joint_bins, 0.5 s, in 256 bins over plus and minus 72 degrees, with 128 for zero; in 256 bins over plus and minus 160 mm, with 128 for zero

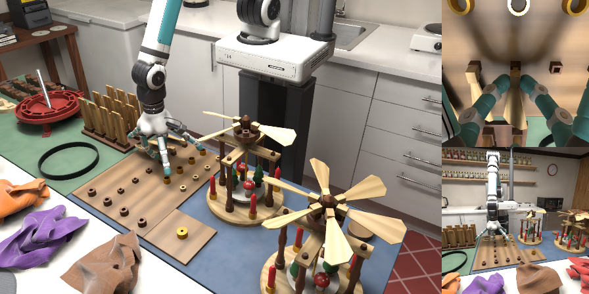R joints 6 36 115 0 28 47, 547 -50 885, 0 0 -100, 60 -80 0, 152, tips 0 -118 127, 112 -36 129, 7 10 148, -72 99 125, -12 -4 149. Torso joints 752. Base. Camera 1142 616 1509, -66 -49 -57, -58 81 -2

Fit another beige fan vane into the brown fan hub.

123 115 130 129 140 87 221 128 128 128 128 128 128 128 128 128 128 128 128 128 128 128 128 128 128 128
